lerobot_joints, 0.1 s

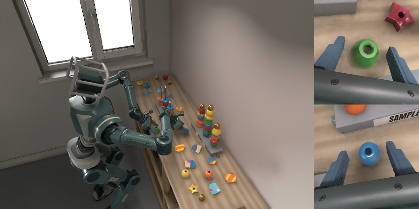R joints 96 60 -106 117 -137 71 86, 540 -294 73, 66 -20 -72, -29 -96 0, 62. L joints 98 -3 -113 109 -139 61 97, 397 -155 28, 56 -42 -72, -60 -80 0, 70. Torso joints 293. Base. Camera -222 -1103 1166, 43 65 -63, 82 -57 -3
{"right_j1.pos": 96.5, "right_j2.pos": 59.6, "right_j3.pos": -106.4, "right_j4.pos": 116.5, "right_j5.pos": -136.8, "right_j6.pos": 70.7, "right_j7.pos": 86.2, "right_grip.pos": 56, "left_j1.pos": 98.3, "left_j2.pos": -3.1, "left_j3.pos": -113.3, "left_j4.pos": 109.0, "left_j5.pos": -139.3, "left_j6.pos": 60.9, "left_j7.pos": 97.1, "left_grip.pos": 63, "t1.pos": 292.7, "forward.pos": 0.0, "left.pos": 0.0, "turn_left.pos": 0.0}

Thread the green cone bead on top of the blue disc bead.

{"right_j1.pos": 96.6, "right_j2.pos": 59.6, "right_j3.pos": -106.3, "right_j4.pos": 116.5, "right_j5.pos": -136.6, "right_j6.pos": 70.7, "right_j7.pos": 86.0, "right_grip.pos": 56, "left_j1.pos": 98.3, "left_j2.pos": -3.8, "left_j3.pos": -114.8, "left_j4.pos": 108.5, "left_j5.pos": -140.2, "left_j6.pos": 60.0, "left_j7.pos": 98.5, "left_grip.pos": 27, "t1.pos": 291.3, "forward.pos": 0.0, "left.pos": 0.0, "turn_left.pos": 0.0}
